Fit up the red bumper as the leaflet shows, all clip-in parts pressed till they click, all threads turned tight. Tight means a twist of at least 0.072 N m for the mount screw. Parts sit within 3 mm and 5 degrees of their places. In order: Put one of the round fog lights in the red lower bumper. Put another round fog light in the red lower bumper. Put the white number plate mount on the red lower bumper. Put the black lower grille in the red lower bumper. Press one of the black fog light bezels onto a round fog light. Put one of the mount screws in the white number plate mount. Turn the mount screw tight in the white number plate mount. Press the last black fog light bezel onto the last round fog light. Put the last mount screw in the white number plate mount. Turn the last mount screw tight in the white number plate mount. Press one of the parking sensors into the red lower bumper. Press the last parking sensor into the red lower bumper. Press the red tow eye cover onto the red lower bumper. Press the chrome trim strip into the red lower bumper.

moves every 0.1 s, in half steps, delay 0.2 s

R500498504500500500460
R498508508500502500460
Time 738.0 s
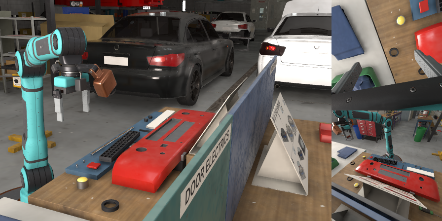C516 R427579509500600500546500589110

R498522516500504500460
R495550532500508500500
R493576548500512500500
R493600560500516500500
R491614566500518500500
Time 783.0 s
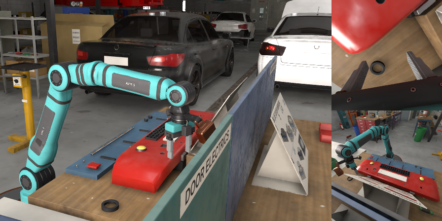C516 R515627539500600501574499567080

R510576414498452500500
R505584442498456500500
R503578466500464500500
R500562486500474500500
R500540496
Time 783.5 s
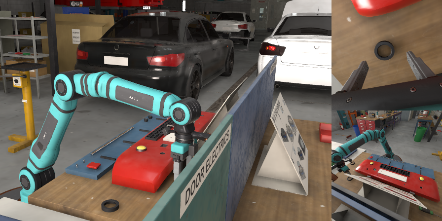C516 R517638518500600500549500587080

hold
hold
hold
hold
hold
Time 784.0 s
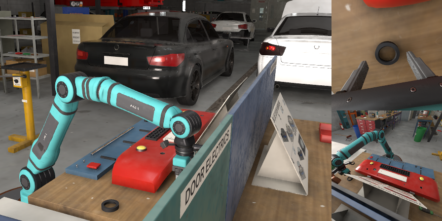C516 R517646516500600500539500592080

hold
hold
R500496502
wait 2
R500512504
R500526504
R500542504
R500546502
R498540502
R498530502
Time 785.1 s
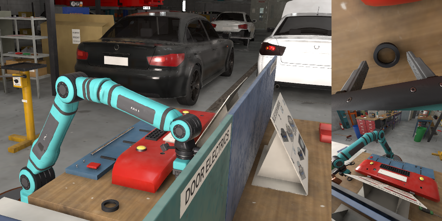C516 R518651516500600500539500592080

R498516502
hold
hold
R500498502500498498460
R500498502500500498460
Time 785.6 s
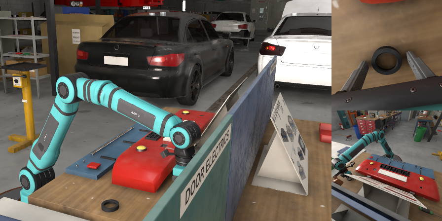C516 R518656516500600500539500592080

R500498502500500500460
R500498502500500500460
R500496502500500500490
R498496502500500500490
R498496502498500500490
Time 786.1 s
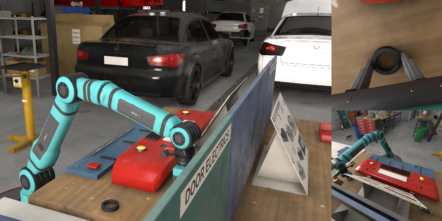C516 R518656516500600500538500592057

hold
hold
R500498502500500500500
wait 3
R498480502
R498458502
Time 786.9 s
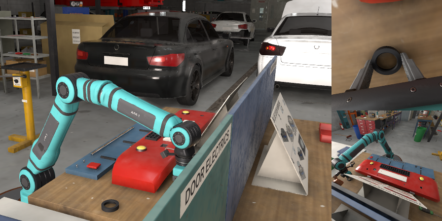C516 R518656516500600500538500592057

R496422506
R494394512
R487374530
R477370554
R466386583
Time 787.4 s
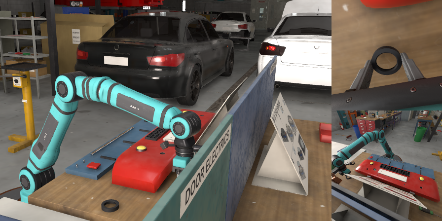C516 R518645517500600500539500592057

R456408607
R449438627
R445464639
R451482647
R457492651
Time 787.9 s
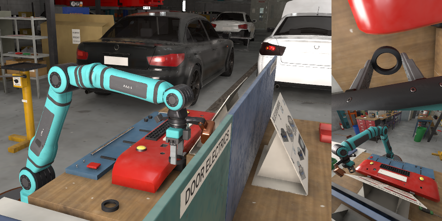C516 R511627534500600500538500592057

R469496653500496500500
R481498658502490500500
R491498658502486500500
R499498658502484500500
R509498656502484500500
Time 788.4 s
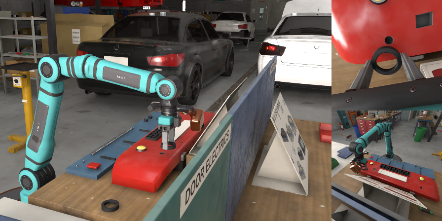C516 R505626563500600499536501593057

R515496656500484500500
R521498656500484500500
R525498655502484498500
R529496655502484498500
R529496655502484498500
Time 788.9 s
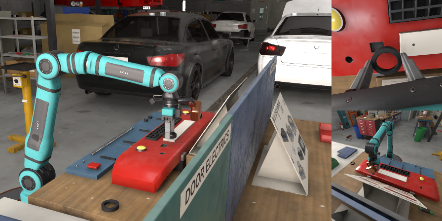C516 R507626592499600499526501597057

R531498655502484500500
R531498655502484500500
R531498653502482500500
R531496653502482500500
R531496653502482500500
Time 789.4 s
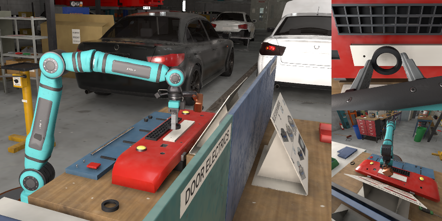C516 R513626622500600499515501599057

R531498655502482500500
R531498655502482500500
R531498655502482498500
R531496653500484498500
R531498653500484498500
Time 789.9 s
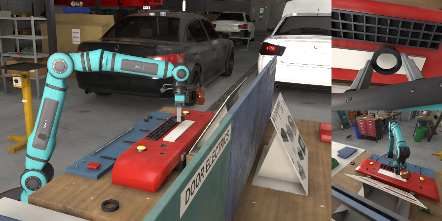C516 R520626651500600499503501600057

R531498653500484500500
R531498653502484500500
R531500653502484500500
R531500651502486500500
R529508641502486500500
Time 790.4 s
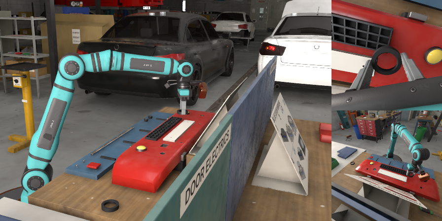C516 R526626680500600499493501600057

R523514625502484500500
R516520588502486500500
R509520554502488500500
hold
hold
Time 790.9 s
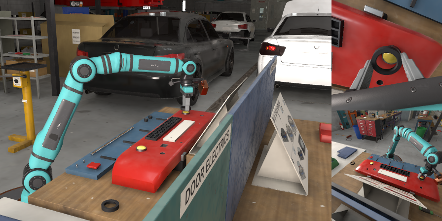C516 R532628704500600499483500598057

R498500502
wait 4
R496496498
hold
hold
R496504498500496498500
R496510498500490498500
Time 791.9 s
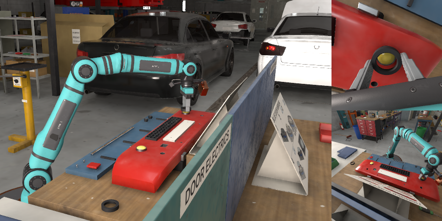C516 R532630706500600500481500598057

R496518498500478500500
R496522498500468500500
R498524498500466500500
R498522498500472500500
R498522500500482500500
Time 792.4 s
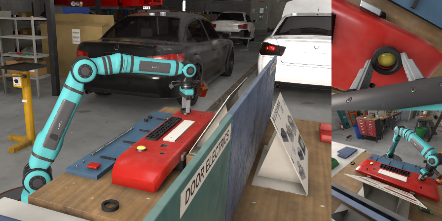C516 R532632706500600500472500596057

R498522500
R498524500
hold
R498514498
R498504498
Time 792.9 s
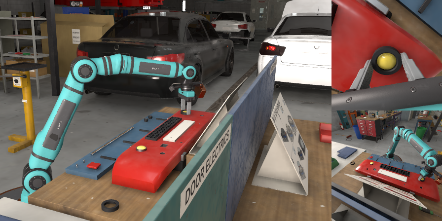C516 R532635706500600500460500592057

R498496498
R498490498
hold
hold
hold
R496490500500498500514
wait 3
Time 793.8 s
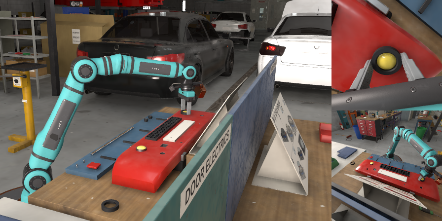C516 R532634706500600500460500592068

R498494500
R498480498
R496466496500498500500
R480458478500488500500
R459460455500476500500
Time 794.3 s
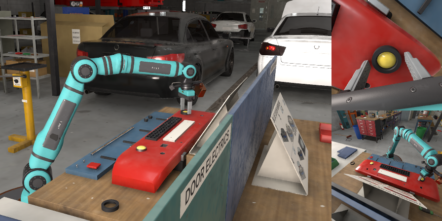C516 R532633706500600500459500591071

R434470427500468500500
R414476404500468498460
R402486390500470500460
R398492384500470500461
R396496384498470500500
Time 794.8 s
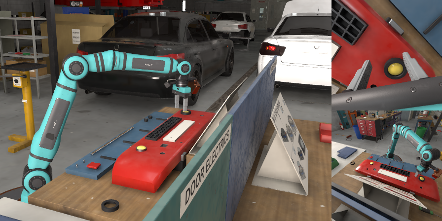C516 R522627695500600500445500584054

R396496384498468500500
R394496384498466500500
R395496382500464500500
R395498382500464500500
R395498382500464500500
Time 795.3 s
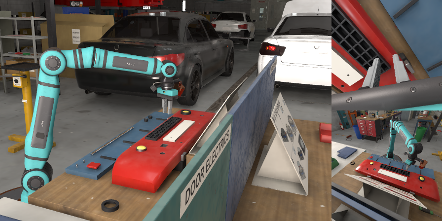C516 R503627673500600500429500571026

R394496384498466502500
R394496384498466502500
R397496382498466502500
R397498382500464500500
R397498382500464500500
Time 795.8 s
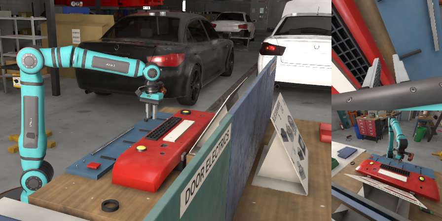C516 R483626651500600500415500552026

R395498382500464500500
R394496384498466500500
R395496382498466502500
R396496384498466502500
R397498382498464502500
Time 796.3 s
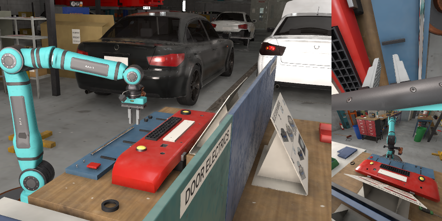C516 R464627629501600501405500530026

R396498384498464500500
R395496382498466500500
R397496382498466500500
R397498382498466502500
R397504382496466502500
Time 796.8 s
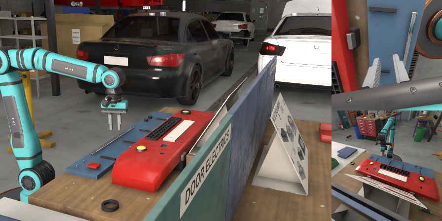C516 R444626607501600501400501507026

R396512384496464502500
R400530388496462502500
R408552398498458502500
R430574418498458502500
R449588443498462502500
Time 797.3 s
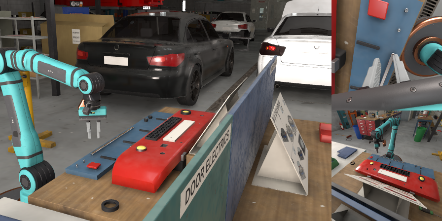C516 R425629585501600501401501483026

R471576467498472502500
R484556484498482500500
R494532494
R498514498498496500500
R498504500
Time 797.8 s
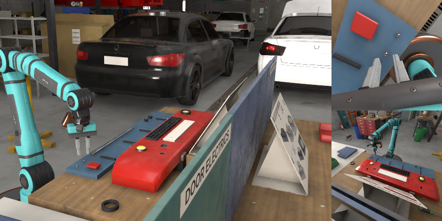C516 R417643576500600500407500463026

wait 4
R500500502
hold
hold
R502512502
R502524504
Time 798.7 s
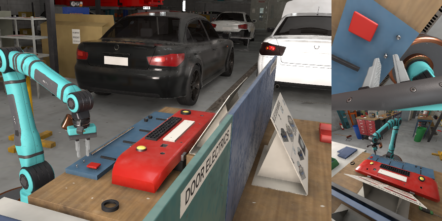C516 R416644576500600500408500462026

R502532504
R502530502
R500520502
hold
hold
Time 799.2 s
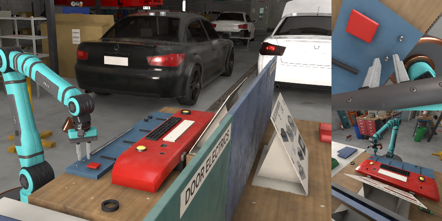C516 R417649576500600500408500462026

hold
R498498500500500500474
hold
hold
hold
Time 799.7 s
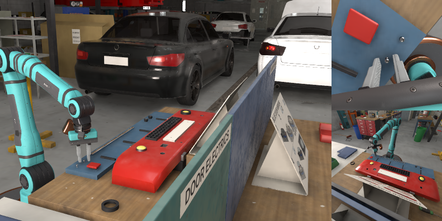C516 R417650576500600500408500462022

R498498502
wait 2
R498482502
R500462502
R504428502500494500500
R514402506500488500500
R534384513500480500500
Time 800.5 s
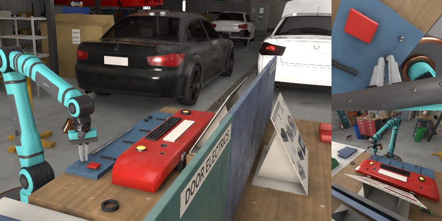C516 R417648576500600500408500462008

R558382519500476500500
R585400530500474500500
R609422536500474500500
R627450545502474500500
R637472547502476500500
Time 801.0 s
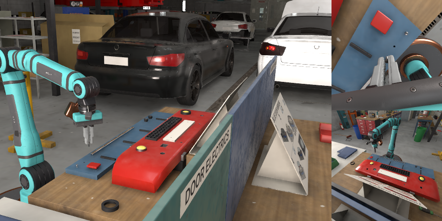C516 R424629578500600499413500452008

R643488549502476498500
R645496549500478498500
R645498549500478498500
R645500551500480498500
R645500551502480498500
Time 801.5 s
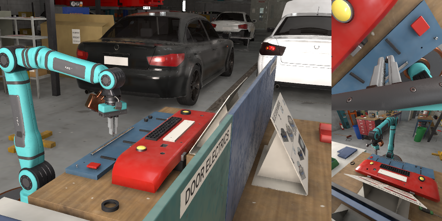C516 R450622586499600500421499438008

R645500551502480498500
R643500549500480498500
R643500549500480498500
R643504549500482498500
R641508549500482500500
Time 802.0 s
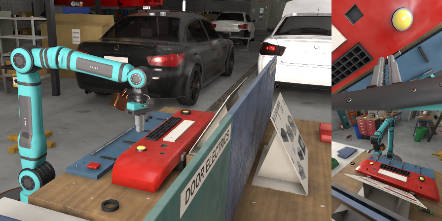C516 R477622595500600500430500428008

R631516543500482500500
R611522538500480498500
R577526526502482498500
R542524515
R516516506502492498500
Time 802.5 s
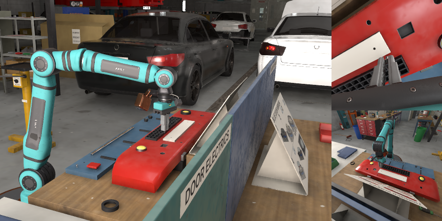C516 R503625604499600499439499420008

hold
hold
hold
hold
R498506500
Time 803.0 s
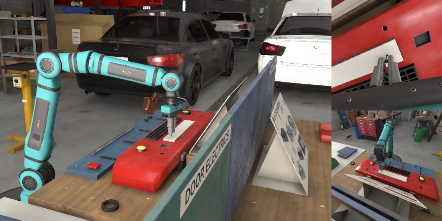C516 R509628606500600500445500417008

R498514500
R498520500
R498522500
R498522500
R498520500
hold
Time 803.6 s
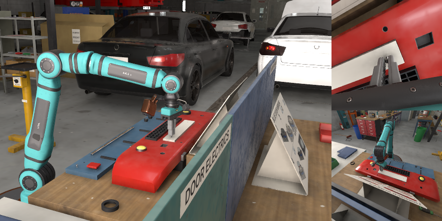C516 R509631606500600500445500417008

R498506500
hold
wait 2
R498504500500508500500
R498504500500544500500
R498504500500588500500
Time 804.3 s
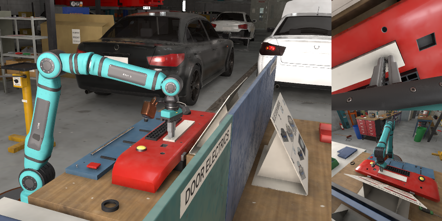C516 R509633606500600500445500417008

R498504500500622500500
R498504500500640500500
R498504502500648500500
R498504502500650500500
R498504502500650498500
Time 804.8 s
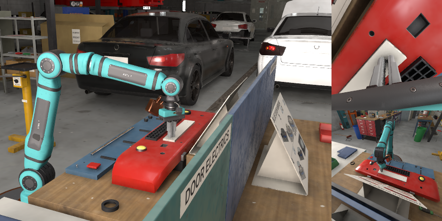C516 R509633606500600500411500455008

R498504500500650498500
R498504500500650498500
R498504500502650498500
R498504500500650498500
R500504500500650498500
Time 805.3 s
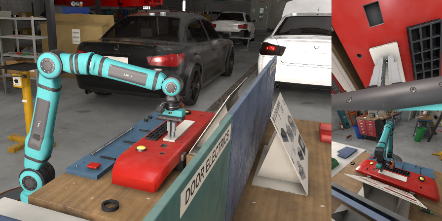C516 R509633606499600499413500550008

R500504500500650498500
R500504500500652498500
R500504500500652498500
R498504500500652498500
R498504500500650498500
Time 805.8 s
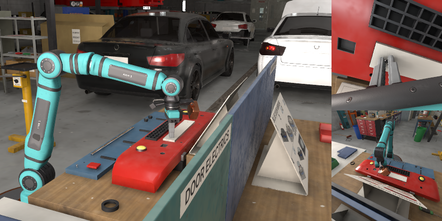C516 R509633606500600500494500600008

R498504500500650500500
R498504500500650500500
R498504500500650500500
R498504500500650500500
R498504500500650500500
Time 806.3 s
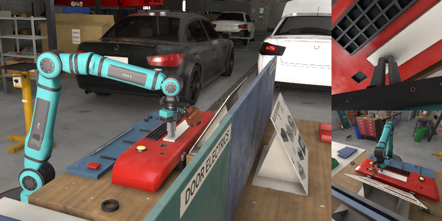C516 R509633606500600500580500560008

R498504500500650500500
R498504500500650500500
R498504500500650500500
R498504500500650500500
R498504500502650500500
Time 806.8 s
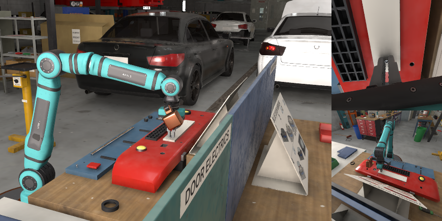C516 R509633606501600500594499466008

R498502500502644500500
R498502500502608500500
hold
hold
hold
